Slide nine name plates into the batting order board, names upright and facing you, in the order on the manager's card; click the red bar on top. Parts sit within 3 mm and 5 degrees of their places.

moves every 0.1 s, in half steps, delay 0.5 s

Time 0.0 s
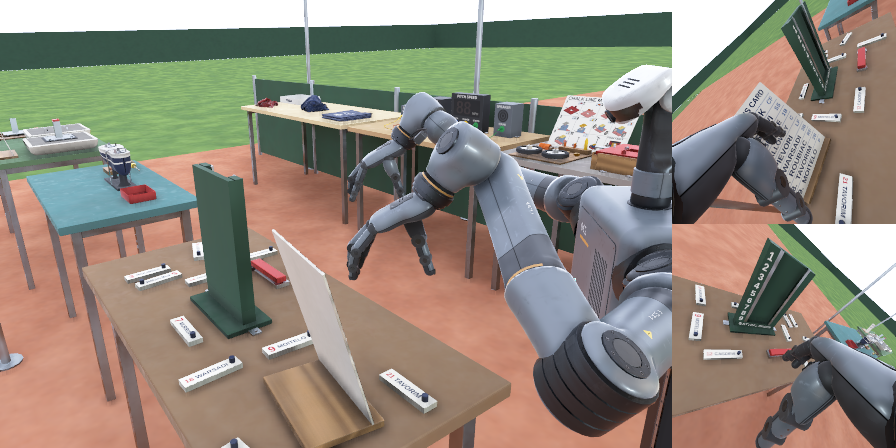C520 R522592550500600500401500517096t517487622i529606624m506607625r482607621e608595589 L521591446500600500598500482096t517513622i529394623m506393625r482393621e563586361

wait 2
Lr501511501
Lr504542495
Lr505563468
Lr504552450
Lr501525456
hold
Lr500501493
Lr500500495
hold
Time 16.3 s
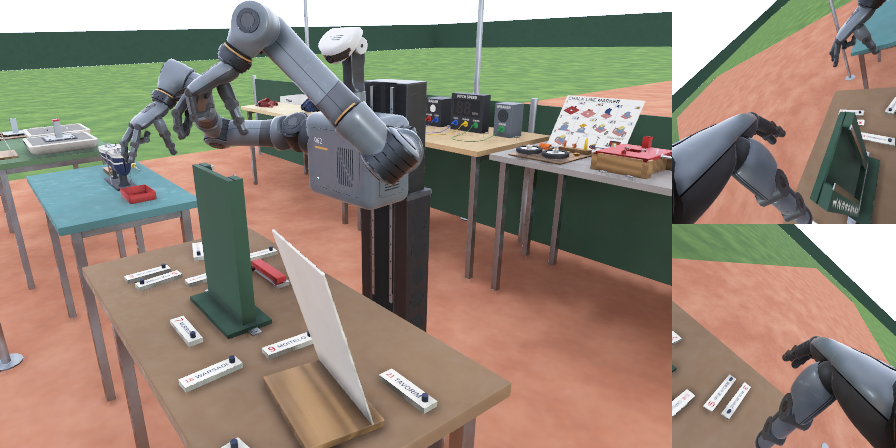C520 R374571588500600500425500434096t517487622i529606623m506607625r487540567e400574683 L438543508500600501600500501096t517513622i529394623m506393625r487460567e525559504

B512501527
B511501524
R501498504 B510501521
B508501517
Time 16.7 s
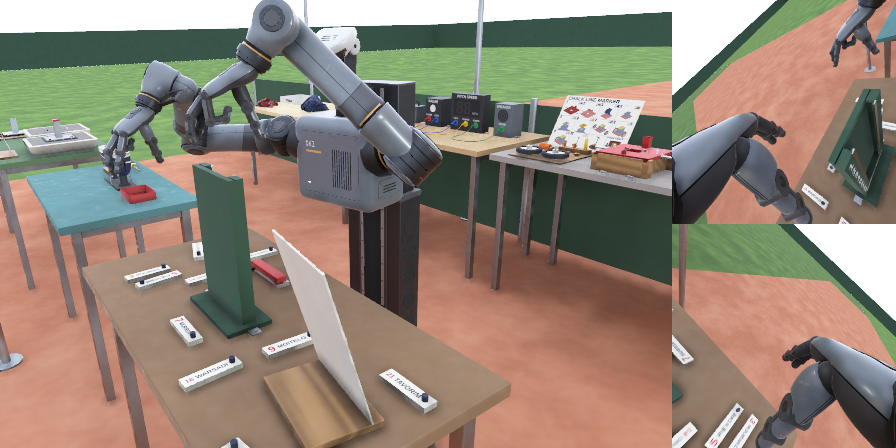C520 R375571564500600500434500425096t517487622i529606623m506607625r487540567e387574660 L448543492500600500599500514096t517513622i529394623m506393625r487460567e536559500

L498500500 B505501513
B503501510
B502501507
B504501504
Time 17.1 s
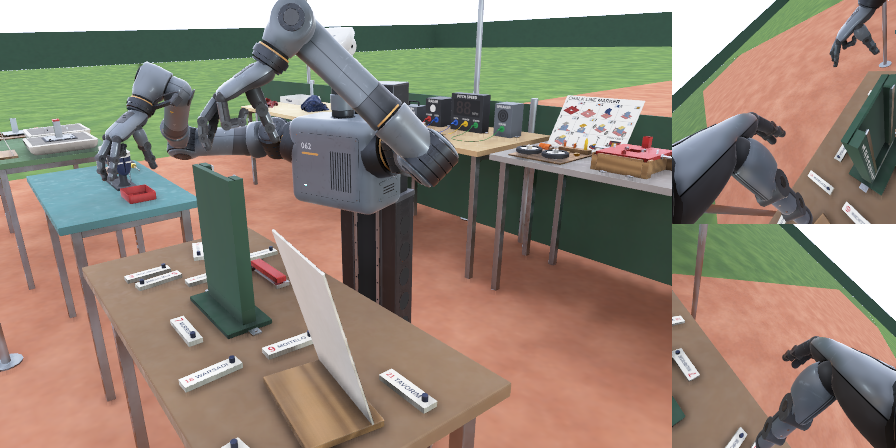C520 R377571548500600500441500420096t517487622i529606623m506607625r487540567e381574644 L456543483500600500597500522096t517513622i529394623m506393625r487460567e543559497

R500500500 B514501502
B528501500
B538500494
B537500489
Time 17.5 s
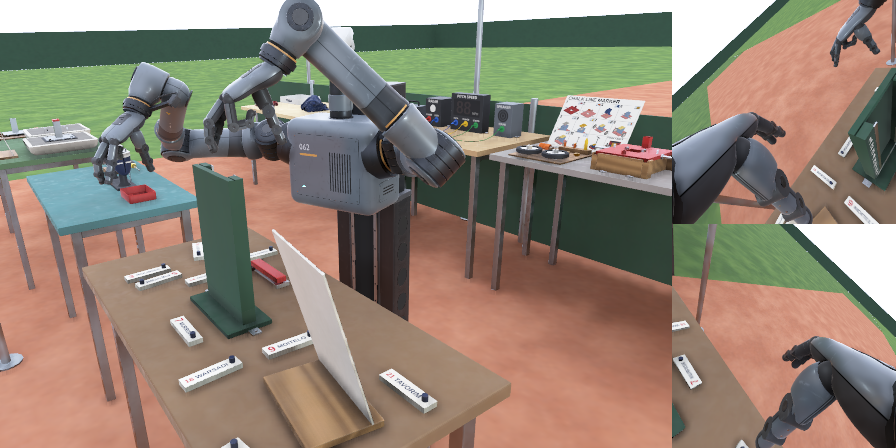C520 R378571542500600500443500418096t517487622i529606623m506607625r487540567e378574637 L459543480500600501597500526096t517513622i529394623m506393625r487460567e546559497

B526499489
hold
hold
hold
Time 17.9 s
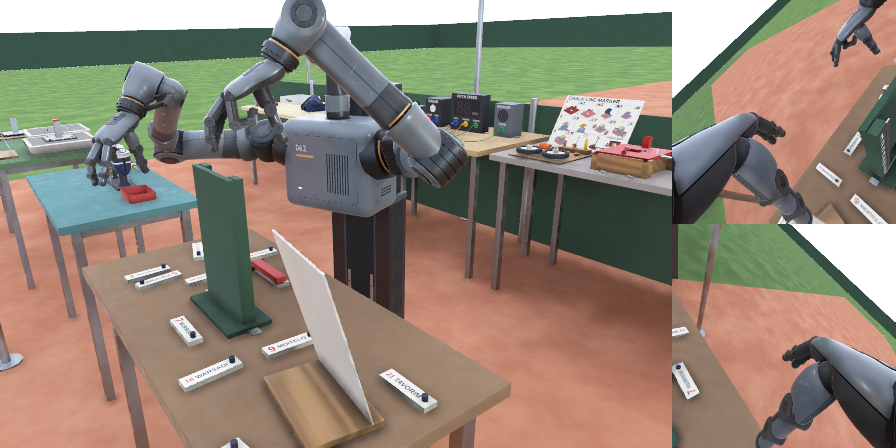C520 R376570533499600500445499416096t517487622i529606623m506607625r487540567e374574628 L459542473499600500596501528096t517513622i529394623m506393625r487460567e546559492

hold
hold
hold
hold
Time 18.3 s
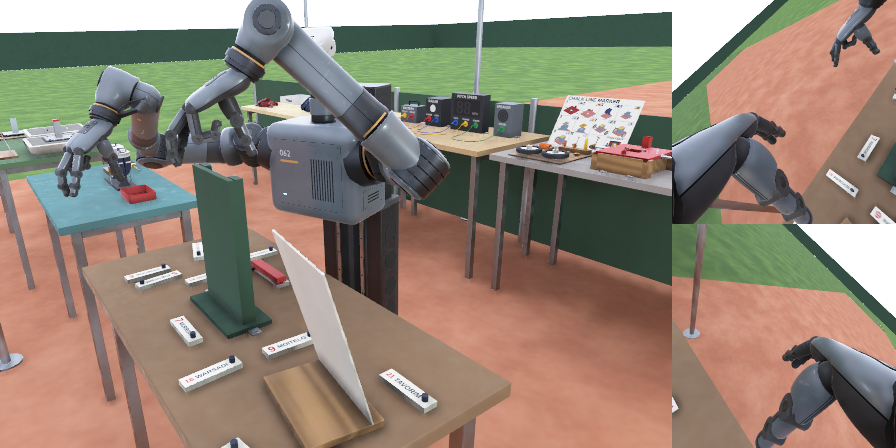C520 R367572525501600501443501418096t517487622i529606623m506607625r487540567e368574621 L447544462500600502597499526096t517513622i529394623m506393625r487460567e537559482

hold
hold
hold
B500500500
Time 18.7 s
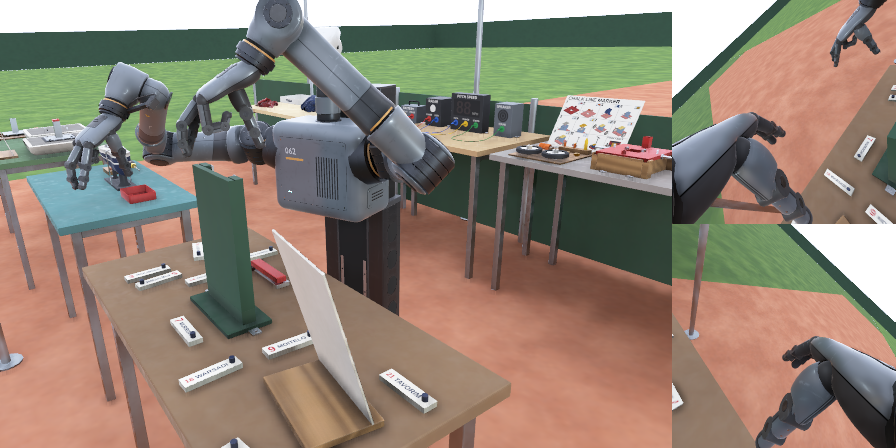C520 R369571528500600500443500417096t517487622i529606623m506607625r487540567e369574622 L451543466499600500597501526096t517513622i529394623m506393625r487460567e537558482

R496504490502498498500
R498504486501494496500
R500504478501488492500e499498482
R500506465502482488500e499492480
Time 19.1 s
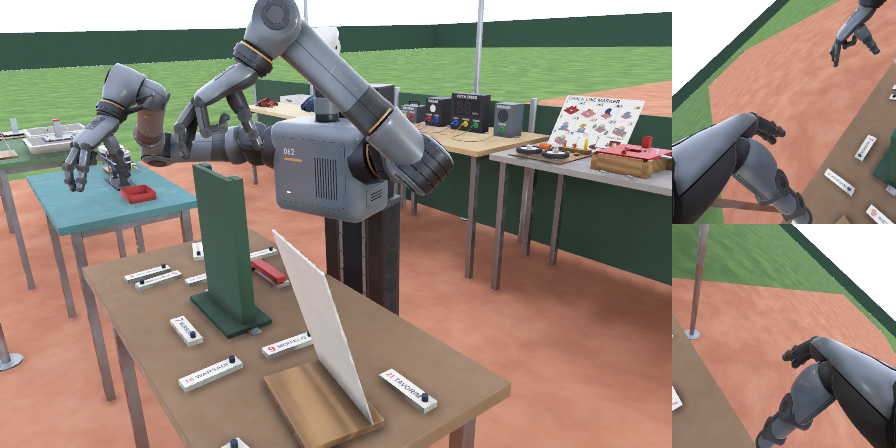C520 R369571527500600500444500417096t517487622i529606623m506607625r487540567e369574621 L451542466499600500597500526096t517513622i529394623m506393625r487460567e537559482

R500508453502478486500e499492470
R500508441499474482500e500490462
R503508433497472480500e501486455
R506504428495468481500e503486447
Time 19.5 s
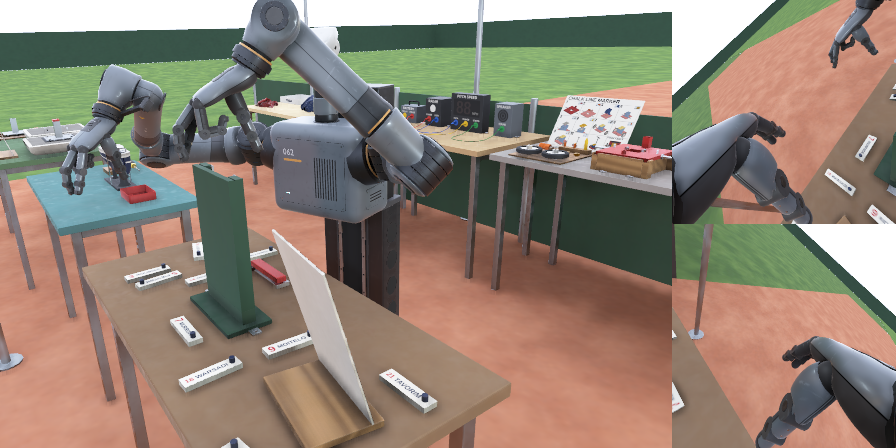C520 R369572525502600501447502415096t517487622i529606623m506607625r487540567e369575620 L450543465500600500596500526096t517513622i529394623m506393625r487460567e537559482

R509500421491466481500e507480442 Le500498500
R508496414487468482500e510472441 Le500496500
R507492410483470483500e514464441
R507484410479474485500e518458440
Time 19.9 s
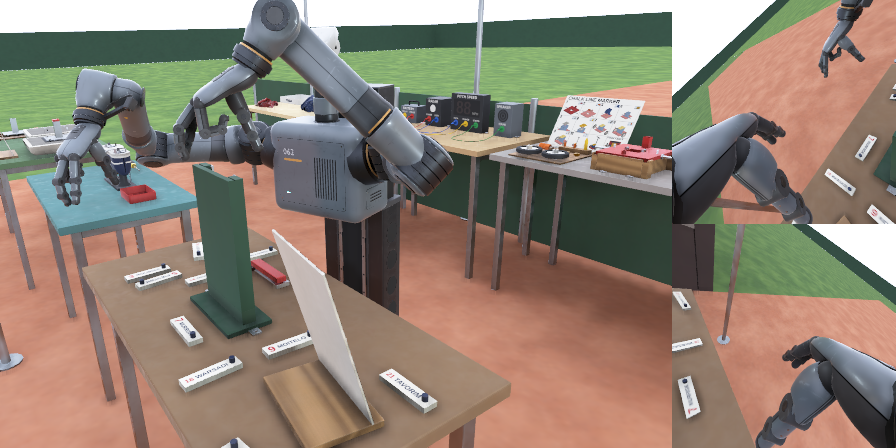C520 R369573513515599503464508407096t517487622i529606623m506607625r487540567e368573613 L450543465500600500596500526096t517513622i529394623m506393625r487460567e537559482

R504476412476478490500e524458439
R498468415473482496500e529456440
R492458418470488501500e532452448
R487448425468494503500e533450454
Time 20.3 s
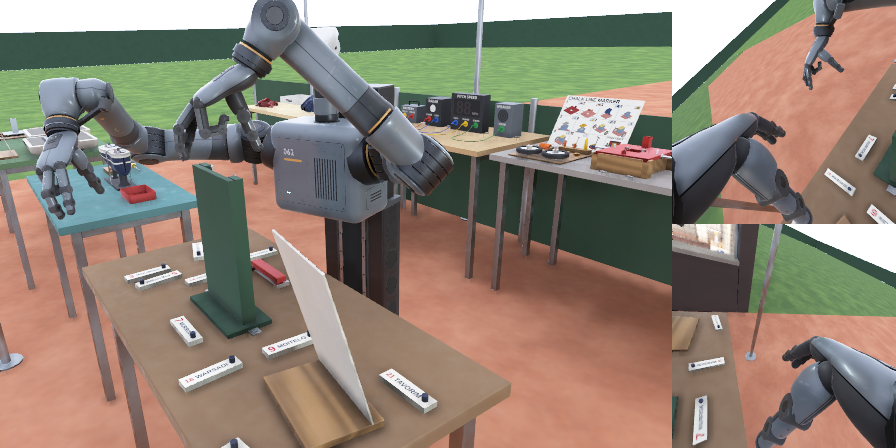C520 R372573495528596502490505401096t517487622i529606623m506607625r487540567e370568600 L450543465500600500596500526096t517513622i529394623m506393625r487460567e537558482

R481440436467498508500e534450460
R475434445467502512500e537452465
R472428454470504515500e537458469
R474426464470506515500e533458476
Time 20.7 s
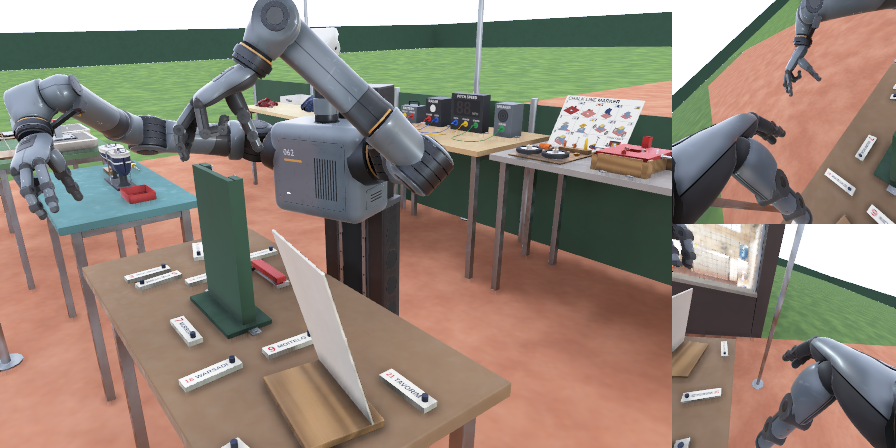C520 R373567476535593491506488401096t517487622i529606623m506607625r487540567e376558586 L450543465500600500596500526096t517513622i529394623m506393625r487460567e537559482

R475432474474508514500e530464483
R477438482478508514500e526472486
R482448487482506511500e521478490
R489464494489504508500e513486494
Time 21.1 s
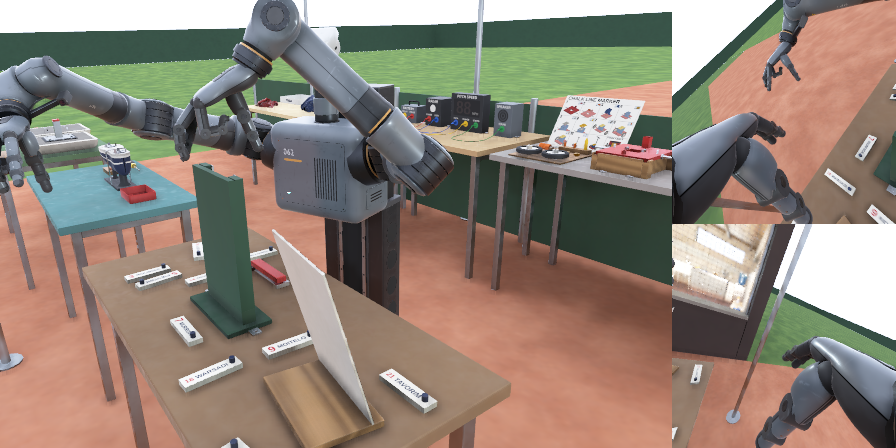C520 R369554461530590470509466407096t517487622i529606623m506607625r487540567e384547576 L450543465500600500596500526096t517513622i529394623m506393625r487460567e537558482

R493478497495502505500e510494496
R498494498e504498499
Re502500502
hold
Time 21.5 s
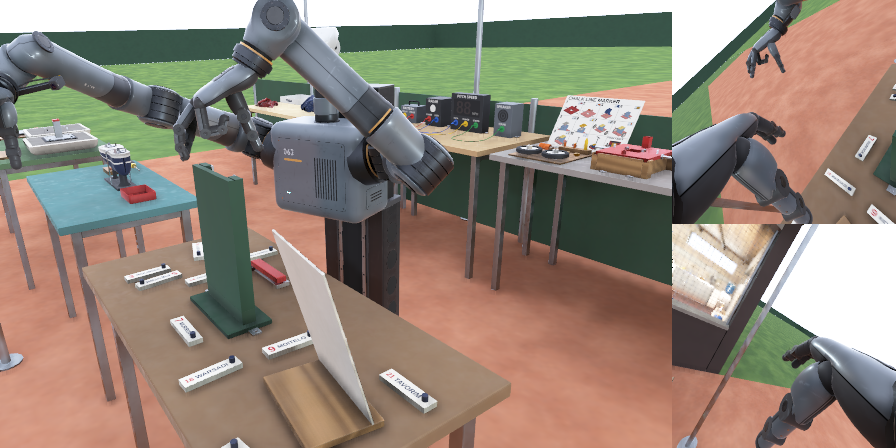C520 R363539455519586452509450414096t517487622i529606623m506607625r487540567e391539571 L450543465500600500597500526096t517513622i529394623m506393625r487460567e537558482

L500500500
R502502500t500503501i500497501m500497500 L498500500
R508514499t500508502i499492501m500491500 L492500501505502503500
R518532499500496500500t500512502i499489501m500488500 L486498502507502507500
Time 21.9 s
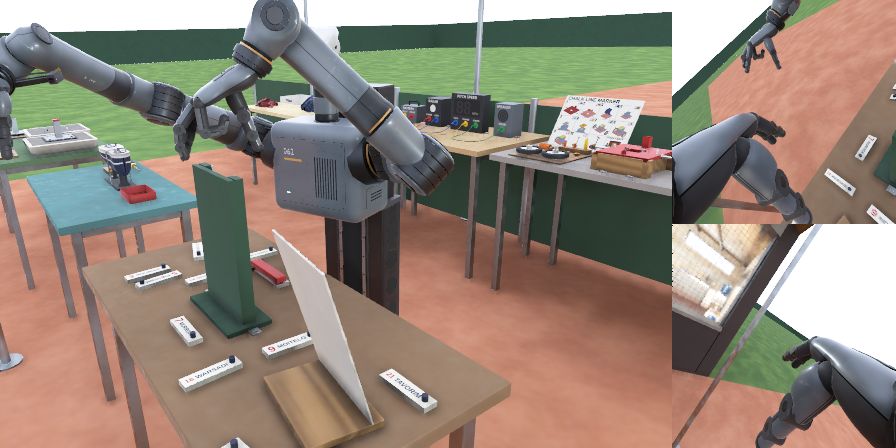C520 R362535454516584448510447416096t517487622i529606623m506607625r487540567e393537570 L450543465500600500597500526096t517513622i529394623m506393625r487460567e538558482

R536550496504488499500t500510501i499488500m500488500 L478494504512502512500
R552562493506484497500t500511500i499489500m500488500 L472490503517502515500
R566574493508482497500t500509500i499488500m500488500e482518511 L473484498522502521500
R570576494510480498500t500510500i499488500m500488500 L477478498526502524500
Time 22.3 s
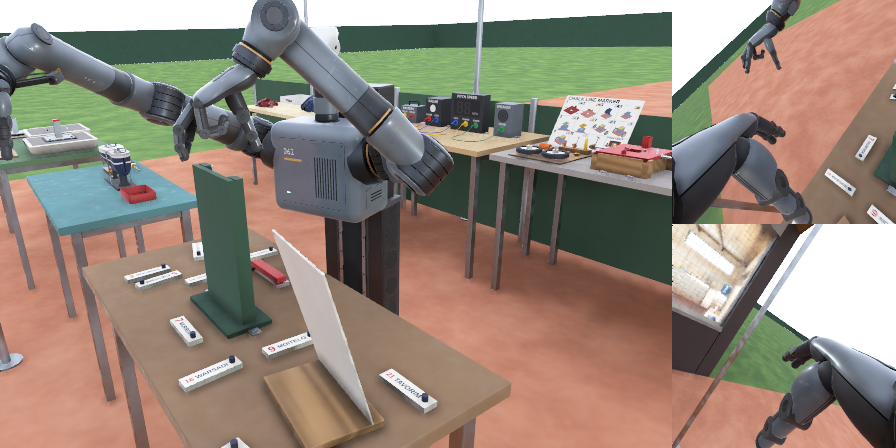C520 R362536454516584448510447416096t517488622i529604624m506605625r487540567e393537570 L450543465499600501597500526096t517513622i529394623m506393625r487460567e537558482

R572576496510482498500t500511500i499490500m500489500 L488468498528502524500
R570576496508484499500t500510500i500495500m500495500 L500462498530500521500
R569578499508484501500t500499500i500499500m500499500 L512456496530500521500
R569578501511484502500t500502499i500496499m500497499r500500498e497516494 L523452492532500519500
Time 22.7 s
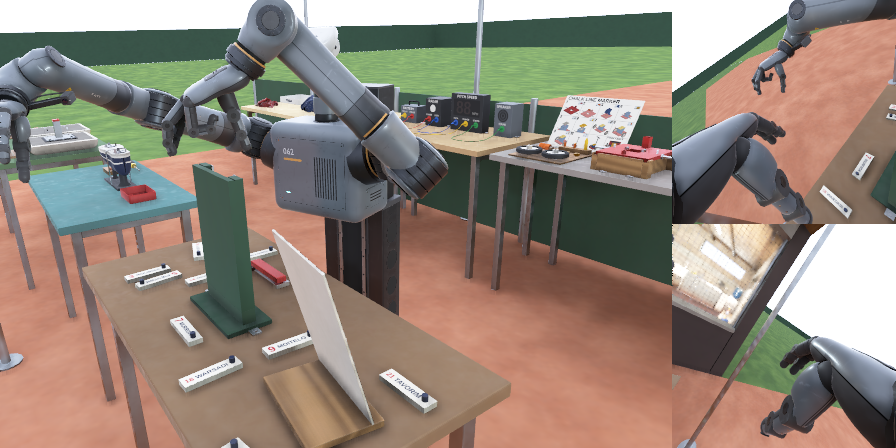C520 R371548453521586453517449416071t517502624i527589625m506590625r487540567e387541575 L444541466490599511597507525096t517513622i529394623m506393625r487460567e535560482

R569578503511486502500i500499500m500498500r500500499e499512492 L533450490531498517500
R571580502511486502500t500502500i500499500m500499500e503512491 L537446490531498517500
R568580505511486504500t500507500i500497500m500497500r500500499 L529452491527498514500
R566580505511488504500t500502500i500501500m500500501r500500501 L519462495520498509500
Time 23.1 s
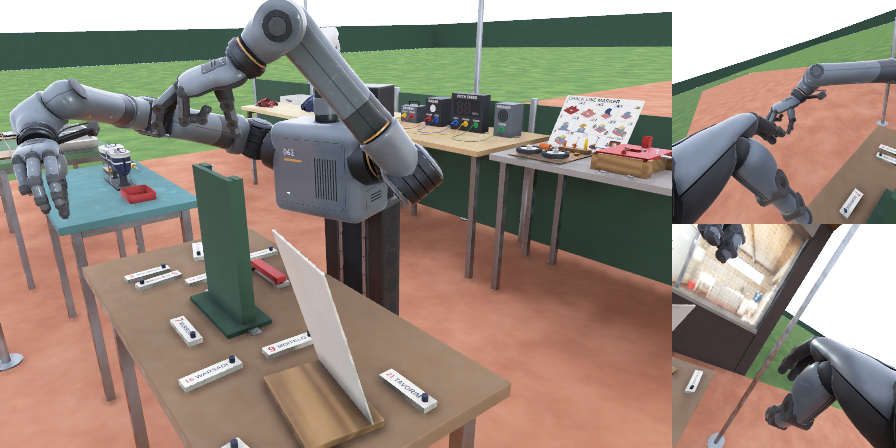C520 R387565452527588462528455415048t517514624i526578625m506579625r487540567e384546576 L442533466473591533595518527096t517513622i529394623m506393625r487460567e533562482

R562582508511488506500i500501500m500501500 L512472498513500506500
R561584510512488508500m500501500 L506482499507500503500
R561584510512490508500e513510480 L502490500504500501500
R559586512512490510500e517504479
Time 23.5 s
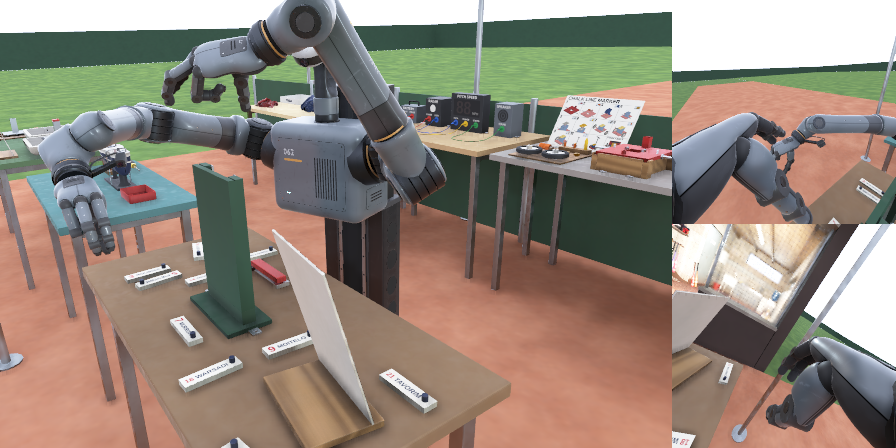C520 R403583453528592472538462416046t517515624i526577625m506577624r487540566e384549575 L448521465461576552591524532096t517513622i529394623m506393625r487460567e534562482

R557584515510490512500e517504479
R554588517511492514500e520504474
R548590518511492516500e524504474
R542590519509492519500e527504469
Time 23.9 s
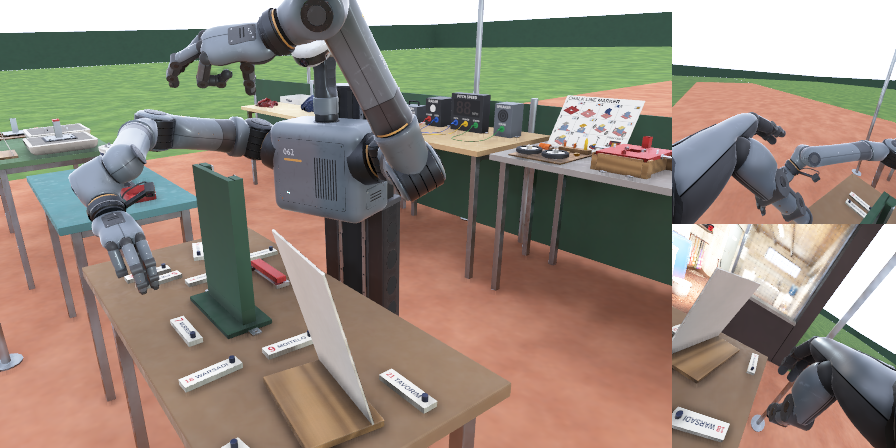C520 R417602455525595483547472417044t517517623i526577625m506577625r487540567e385553571 L450516464458570559590525535096t517513622i529394623m506393625r487460567e534561482

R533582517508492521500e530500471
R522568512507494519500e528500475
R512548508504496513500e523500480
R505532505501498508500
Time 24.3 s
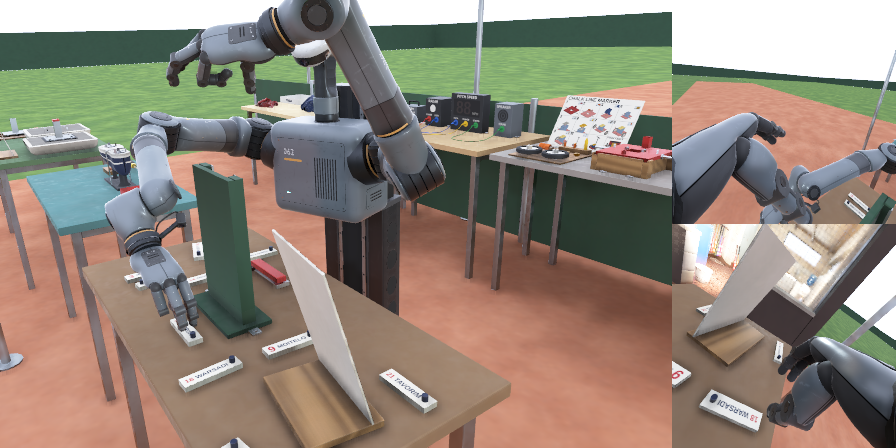C520 R428621459517598493555484418044t517517623i526577625m506577625r487540567e389554566 L451516464458569559590525535096t517513622i529394623m506393625r487460567e534561482

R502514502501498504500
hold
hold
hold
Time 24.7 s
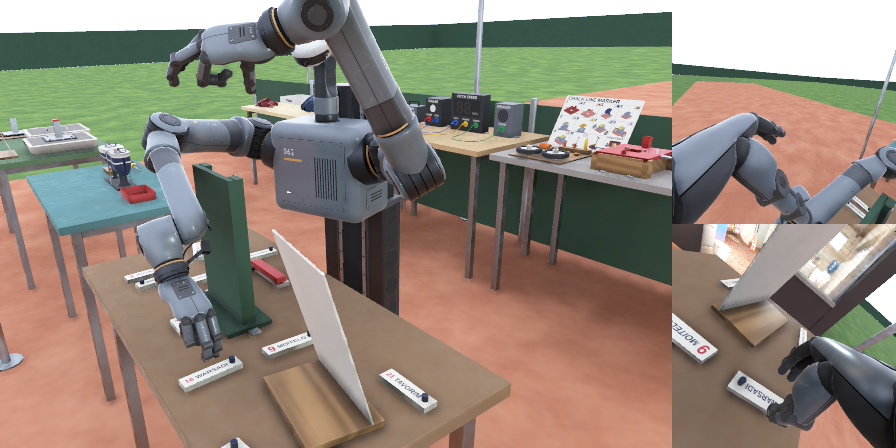C520 R435638463503600499561498421044t517517623i526577625m506577625r487540567e396555560 L451516464458569559590524535096t517513622i529394623m506393625r487460567e534561482

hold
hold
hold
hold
